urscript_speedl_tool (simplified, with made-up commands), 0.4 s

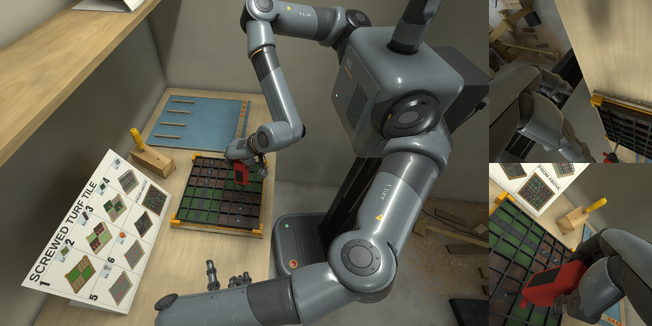R -12 634 513, 10 97 24, -95 2 33, 35, tips 18 20 123, 26 72 125, 6 71 124, -14 43 57. L -47 689 192, -2 24 97, -77 -63 14, 94, tips 17 8 123, 29 -101 125, 6 -103 125, -13 -40 67. Base. Camera 1726, 0 77 63, 100 0 0

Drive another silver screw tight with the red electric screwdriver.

right: speedl(in_tool([0.000, 0.000, 0.003, 0.00, 0.00, 0.00]), a=5)
right: rq_move(202)
right: set_thumb([-0.004, -0.001, 0.000])
right: set_index([0.000, 0.000, 0.000])
right: set_middle([0.000, 0.000, 0.000])
right: set_ring([0.000, 0.000, 0.000])
left: speedl(in_tool([0.000, 0.000, 0.000, 0.00, 0.00, 0.00]), a=5)
left: rq_move(5)
left: set_thumb([0.000, 0.000, 0.000])
left: set_index([0.000, 0.000, 0.000])
left: set_middle([0.000, 0.000, 0.000])
left: set_ring([0.000, 0.000, 0.000])
set_base([0.000, 0.000, 0.000])
